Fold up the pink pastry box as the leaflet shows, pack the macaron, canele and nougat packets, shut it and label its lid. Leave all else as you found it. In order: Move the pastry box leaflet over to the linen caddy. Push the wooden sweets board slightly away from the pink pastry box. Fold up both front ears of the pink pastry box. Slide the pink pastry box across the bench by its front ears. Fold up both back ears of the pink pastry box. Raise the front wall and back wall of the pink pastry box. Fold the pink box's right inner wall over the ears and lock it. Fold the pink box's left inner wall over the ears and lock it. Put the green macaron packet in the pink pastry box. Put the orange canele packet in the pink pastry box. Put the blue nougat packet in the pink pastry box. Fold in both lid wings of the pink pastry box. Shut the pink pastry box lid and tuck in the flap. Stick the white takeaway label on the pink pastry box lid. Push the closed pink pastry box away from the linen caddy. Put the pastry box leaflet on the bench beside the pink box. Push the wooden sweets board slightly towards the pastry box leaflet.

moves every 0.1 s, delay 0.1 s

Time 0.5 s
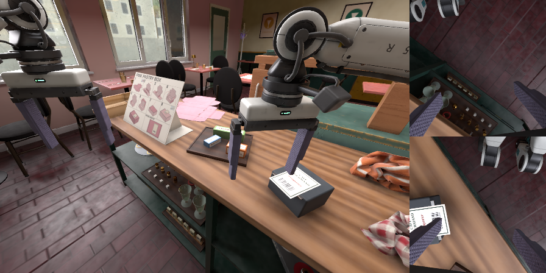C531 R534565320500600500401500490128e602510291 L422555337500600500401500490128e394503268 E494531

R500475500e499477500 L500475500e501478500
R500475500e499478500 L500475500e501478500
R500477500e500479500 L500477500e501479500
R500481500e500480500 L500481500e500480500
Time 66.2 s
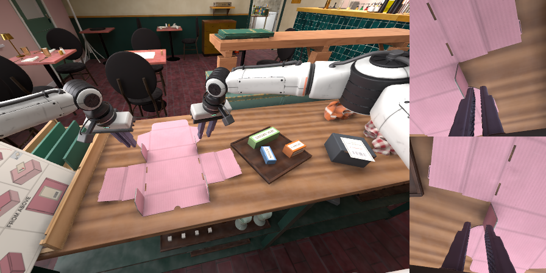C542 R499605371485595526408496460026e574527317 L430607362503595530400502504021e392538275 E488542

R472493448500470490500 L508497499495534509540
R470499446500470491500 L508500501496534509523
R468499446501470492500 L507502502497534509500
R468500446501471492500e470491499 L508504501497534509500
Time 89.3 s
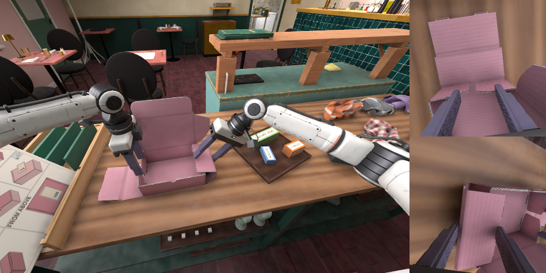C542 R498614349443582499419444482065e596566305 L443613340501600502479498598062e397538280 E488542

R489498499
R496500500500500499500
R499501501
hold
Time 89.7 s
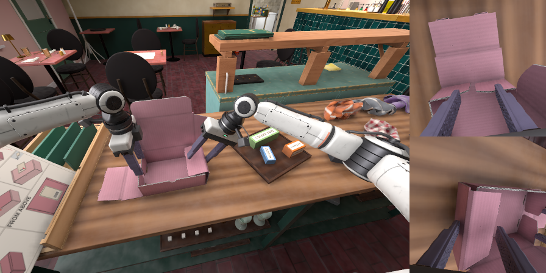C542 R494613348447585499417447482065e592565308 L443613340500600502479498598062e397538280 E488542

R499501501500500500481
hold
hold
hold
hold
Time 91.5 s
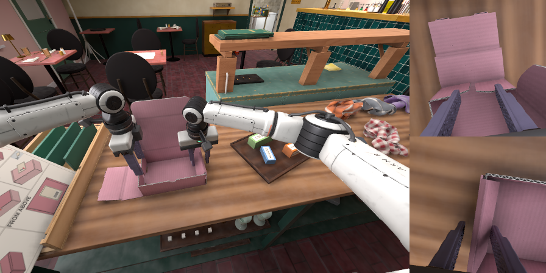C542 R496626354503599511402505479046e564557317 L443613340501600502479498598062e397538280 E488542

hold
R500501501500500500461
hold
hold
R499501501
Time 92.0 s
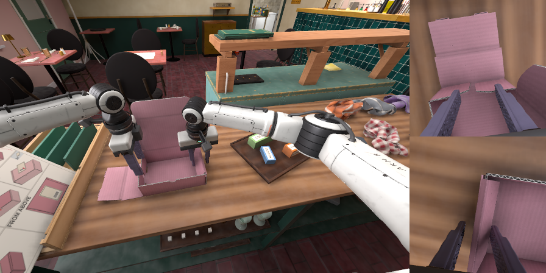C542 R496626354503599511402505480035e563557317 L443613340501600502479498598062e397538280 E488542

hold
hold
hold
R499503501500500500500
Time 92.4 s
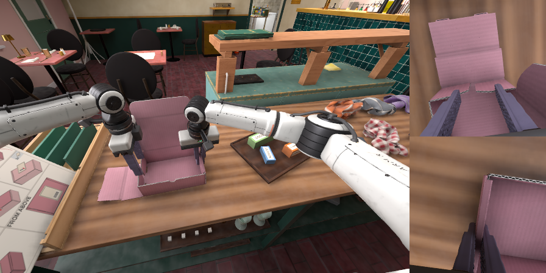C542 R496625354501599511402503479009e565557317 L443613340500600502479498598062e397538280 E488542

R498503501499500502500
hold
R498501501500500500500
hold
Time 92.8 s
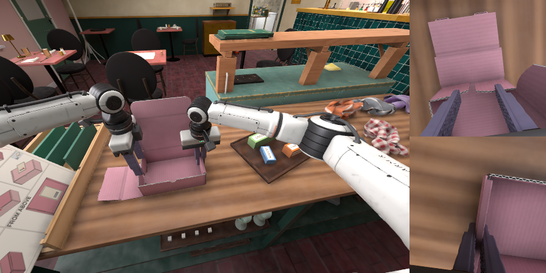C542 R496626354498599510402500479009e566558317 L443613340500600502479498598062e397538280 E488542

hold
Re499500500 L501497493499498498460e496495497
L507479490501495494460e489489492
L523476485508488485460e473495477
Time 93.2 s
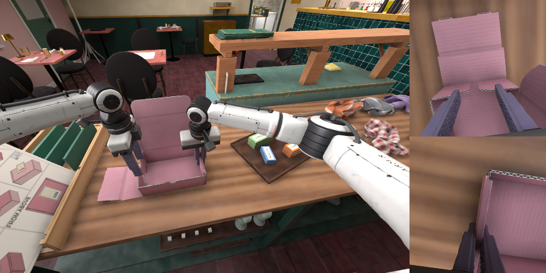C542 R496626353498599510402500479009e567558316 L444611338503600501477499597063e396537279 E488542

L538483481513481476500
R500501499 L547491482515478471460
L552493489515478471470
L555497498512482474500
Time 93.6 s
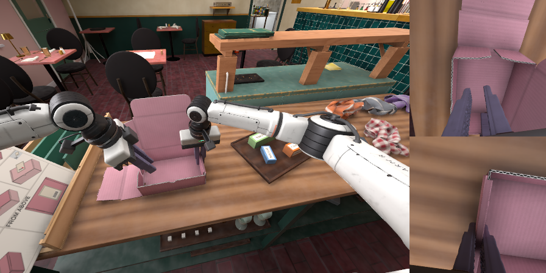C542 R496625354498599510402500479009e567557317 L460603331532591526450493586023e383539266 E488542

L554500507510485478500
L553503513509486481500
L553503514509487482500
L553503514509488483500
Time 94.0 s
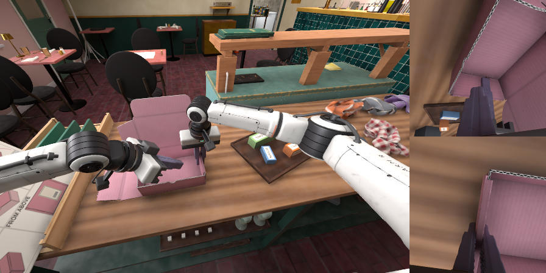C542 R496625353498599510402500479009e567557317 L487604335551570550429502570000e385553267 E488542

L548502514509488484500
L529501509506492489500
L509501504
hold
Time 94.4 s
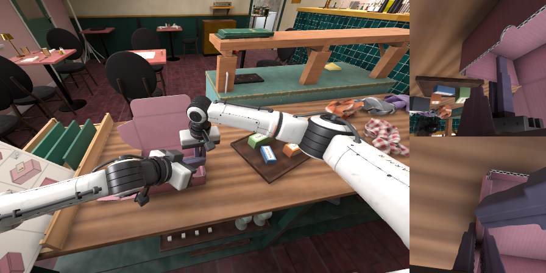C542 R496625353498599510402500479009e566557317 L500604338555557561422508562000e393567269 E488542

hold
hold
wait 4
L499508501
R500501501500500499500 L499514501
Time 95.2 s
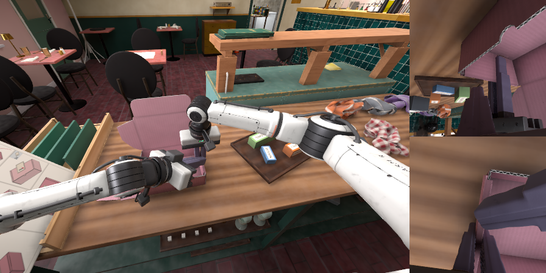C542 R496625353498599510402500479009e567557317 L500604339555557562422508562000e393567269 E488542

L499513500e501504497
R500501501500500499500 L500509500e501501499
R501502501500500498500 L500508500
R501503501 L499511500
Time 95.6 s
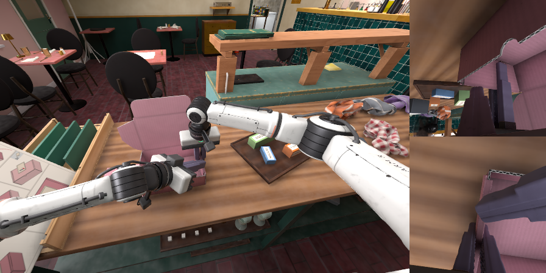C542 R496626354498599511402501479009e566558317 L500609339555556562422508562000e393569268 E488542

R501505501500500498500 L500513500
R501506501500500497500 L500516500
R501507501 L500516499
R501508501501500497500
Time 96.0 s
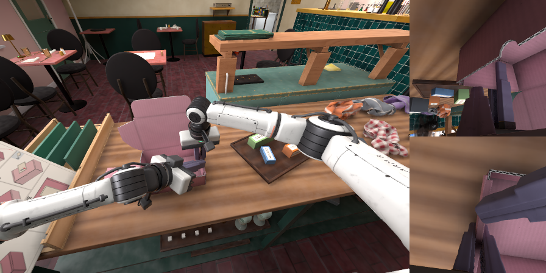C542 R496626354499599511402501479009e566558317 L500609340556554563422507562000e393571268 E488542

R501509501
hold
hold
R501509501500501497516
hold
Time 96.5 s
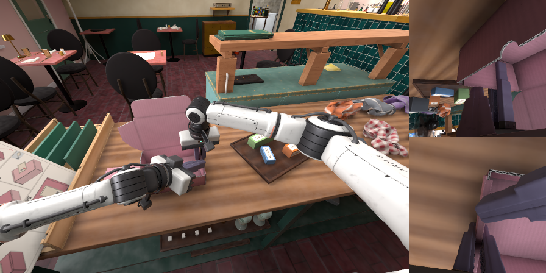C542 R496626354499599511402501479009e566558317 L500609340556554563422507562000e393571268 E488542

hold
hold
hold
hold
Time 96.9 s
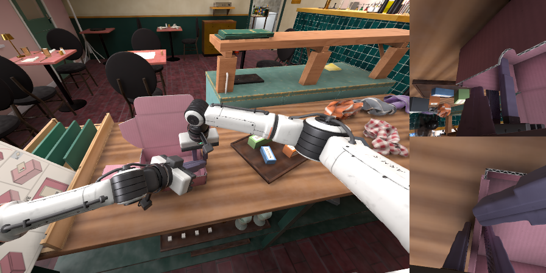C542 R497628354501599511402503480025e565558317 L500609340556554563422507562000e393571267 E488542

R500498501500500500500 L499509499
R499494501500500503500 L499501499
R499494500499500504500 L500492499
R500497500 L501485499
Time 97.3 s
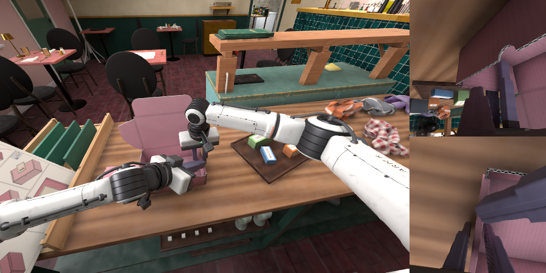C542 R496626354499599511402501480025e565558317 L499609339555556562422508562000e393570267 E488542

L500485500
L500493500
hold
hold
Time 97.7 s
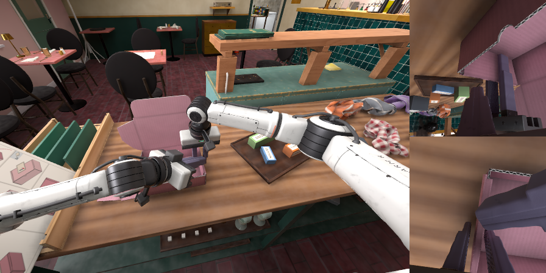C542 R496626354498599510402500480025e566558316 L500604339555557562422508562000e393567269 E488542

hold
hold
R500500499
hold
R501500499
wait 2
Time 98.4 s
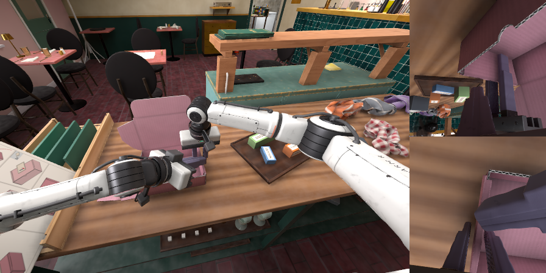C542 R496626353498599510402500480025e567558316 L500604339555557562422508562000e393567269 E488542

hold
R501485498501500496505 L478500495494506509540
R502468495502500492500 L455499491488512518540
R501459490502500493500 L444496491486514521540
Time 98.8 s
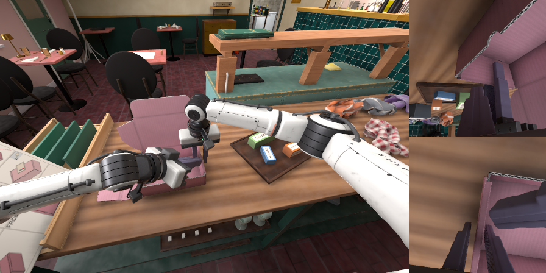C542 R497621353502599511402504480025e566557317 L493604337552565555425504566000e391562269 E488542

R503462486500500497500 L444497490485515522540
R507476491497500498500 L443498492485518525540
R509492498495501497500e499492501 L442499495486521527540
R508500502494501496500e495493501 L443502499488522527526
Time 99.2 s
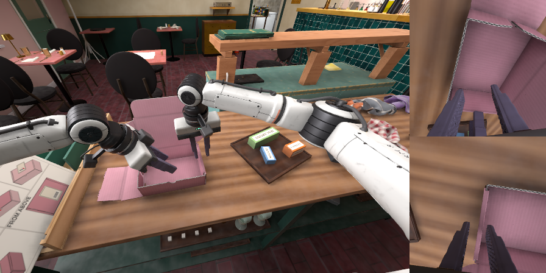C542 R499608349508599510403510480030e565550318 L469603334535589528443497582059e385542269 E488542

R508501501494501496500 L444504503489523527500
R505503500496500498500 L452509505490521524500
R502507501498500499500 L462514506491517519500
L476519506493510512500
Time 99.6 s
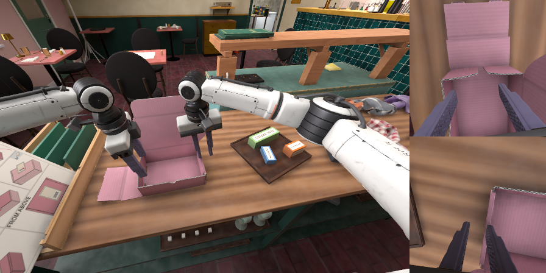C542 R502609349512599503403512480030e563548319 L447606335507600506474496596075e391535275 E488542

R500502500 L490522505495503505500e511506509
L498515503498500501500e506503504
R500501500 L500506501
hold
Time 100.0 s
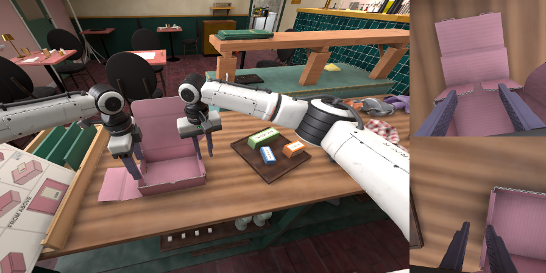C542 R502609349512599502403513480030e562548319 L443611338500600500480500598074e396535279 E488542

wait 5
R500500501
hold
hold
R499501502 L499505500500500500487
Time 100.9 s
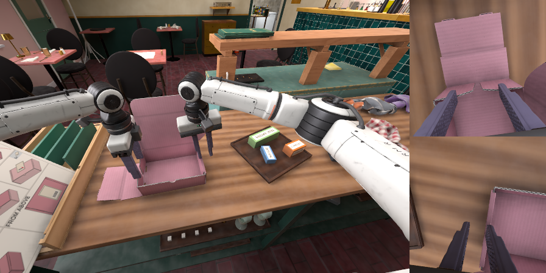C542 R502609349512599502403513480030e562548319 L443611337500600500480500598074e396535279 E488542

R499503503500499500500
R499506502 L499508499
R500509500 L500510499499499500500
R500513500 L500510499
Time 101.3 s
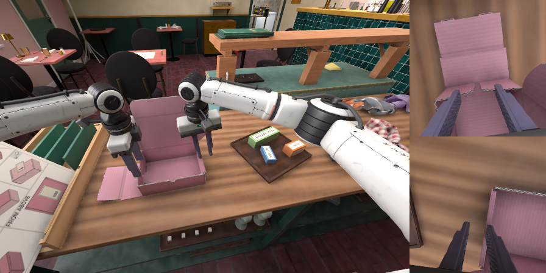C542 R501610350512599503403512479030e562548319 L443612338500600501480499598061e396535279 E488542

R501516500
R501516501
hold
hold
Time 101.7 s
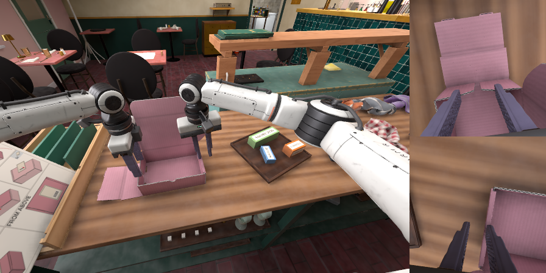C542 R501611351511599503403511479029e562549319 L443612338500600501479499598061e397535280 E488542

R501514501499500504500 L493496496501496499460
R501513501498500507500 L485484493502491498460
R502512500498500505500 L474484490505484498460
L464494487507478497500
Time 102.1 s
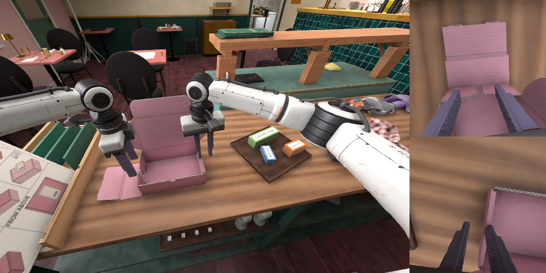C542 R501611350503600501402503479030e566550319 L438607335501600503470497595061e393534276 E488542

L460501486507473496460
L462503488505470496467e472500464
L468508493502468496500e482500474
L473512497500466496500
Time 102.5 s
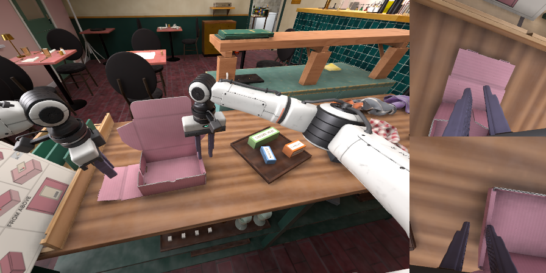C542 R501612350502600501402502478030e567551318 L422609330502599514433491574013e379535260 E488542

L477514499498465496500
L479513501498465495500
L479514501498465495500
L479514501498465496500
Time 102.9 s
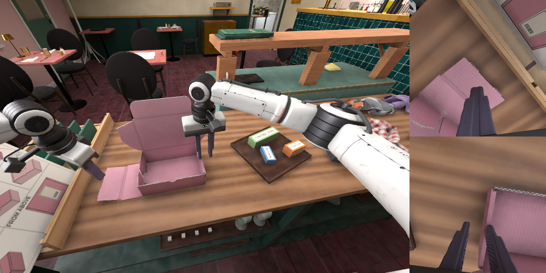C542 R501611350502600501402502478030e567551318 L412614329502599513405498530000e375537255 E488542

L479514500498465496500e497502496
L481513500498467495500
L488508501499479497500
hold
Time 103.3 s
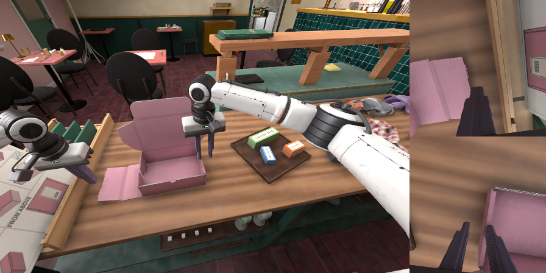C542 R501612350502600501402502478030e567551318 L403620329503599512402505479000e374540252 E488542

hold
hold
hold
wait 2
L501501502
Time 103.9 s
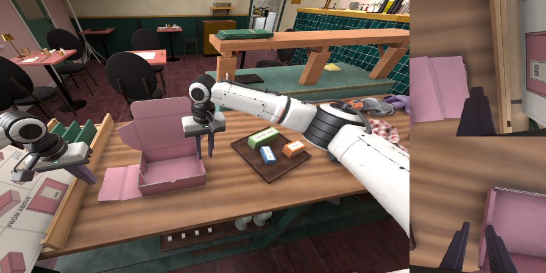C542 R501612350502600501402502478030e567551318 L403620329503599512402505479000e374540252 E488542

hold
L500501501
hold
L500502501
L501509501
L501518502
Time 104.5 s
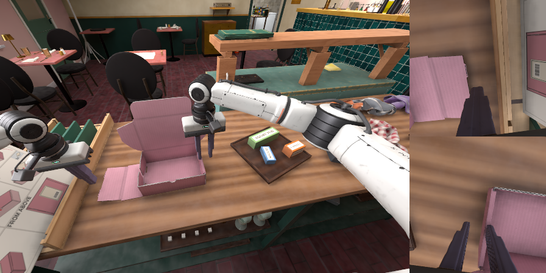C542 R501612350502600501402502478030e567551318 L403620329503599512402505479000e374540253 E488542

L501522502
L503519502500500499500
L508506503501500496500
L513491504501500492500
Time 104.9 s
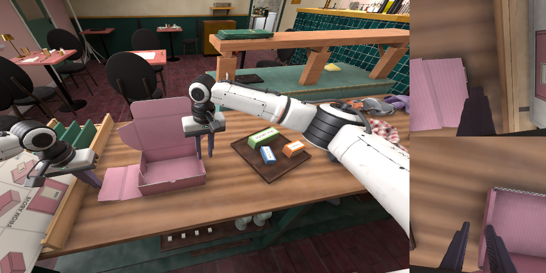C542 R501612350502600501402502478030e567551318 L405628329504599512402506479000e375543254 E488542

L515479504502500487500
L520472505503500484500
R501511500 L523471506504500484500
L525472506504500485500e496496492
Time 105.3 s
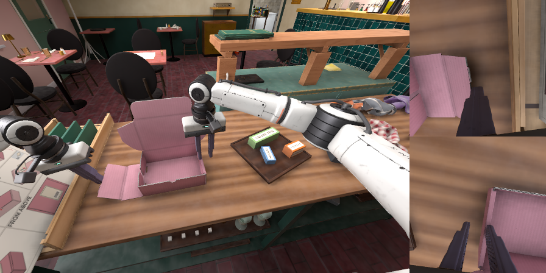C542 R501612350503600501402503479030e568551318 L410620331519597515405522479000e373542251 E488542

L528474507503501486500e498495496
L532475508502501487500
L536477509502500489500
L536480509502499491500
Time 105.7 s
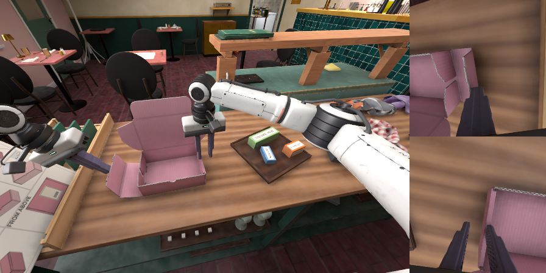C542 R501611350502600501402503478030e567551318 L421608333539590519411542481000e372541249 E488542

L524488506501500494500
hold
hold
hold
